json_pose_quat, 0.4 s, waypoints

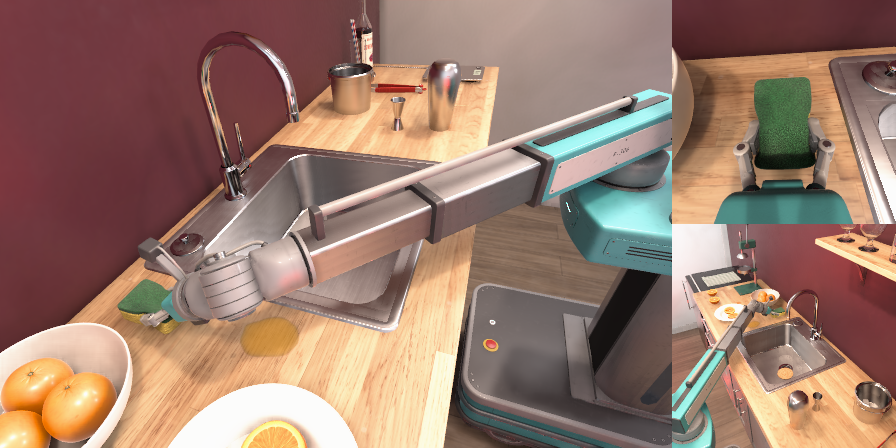R 787 630 940, 86 0 -51, -1 -100 0, 47. Camera 346 883 1396, 33 -72 -62, -93 -36 -8
{"arm": {"position": [0.787, 0.630, 0.940], "rotation": [0.001, 0.868, -0.003, 0.496], "gripper": 0.047}}

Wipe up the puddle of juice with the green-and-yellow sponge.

{"arm": {"position": [0.719, 0.626, 0.940], "rotation": [-0.002, 0.867, -0.004, 0.498], "gripper": 0.049}}
